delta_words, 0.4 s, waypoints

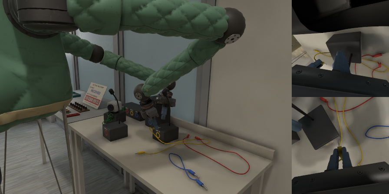R 52 426 1062, 33 94 13, 35 1 -94, 11. L 104 417 1185, -16 91 -38, 95 24 19, 0. Base. Camera 539, 0 24 97, 100 0 0

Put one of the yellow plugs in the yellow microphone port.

R right 6 down 3 away 7 ccw 18 close 10 L up 1 tipaway 0 B500500500
